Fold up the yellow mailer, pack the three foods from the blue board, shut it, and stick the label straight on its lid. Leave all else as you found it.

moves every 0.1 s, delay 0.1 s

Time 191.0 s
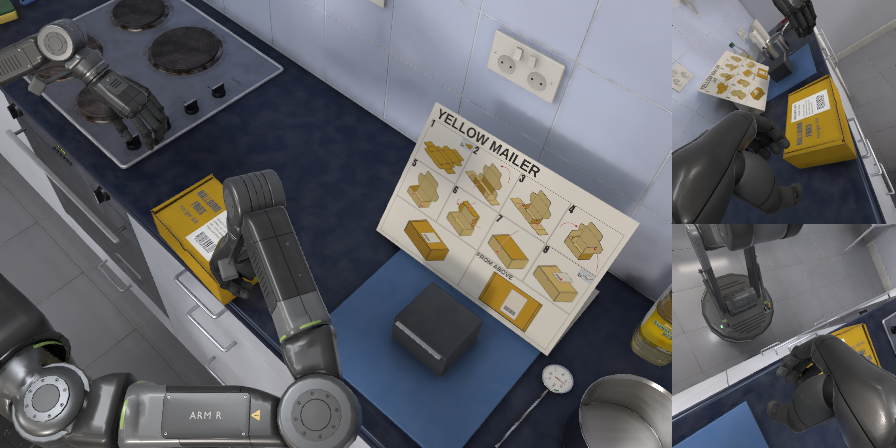C552 R470721394541591490412542522030t515524624i521570625m504570625r488571622l473572609e497686328 L406722482515599492414517547047t515484624i521422625m504422626r488422622l473420609e309704483

done
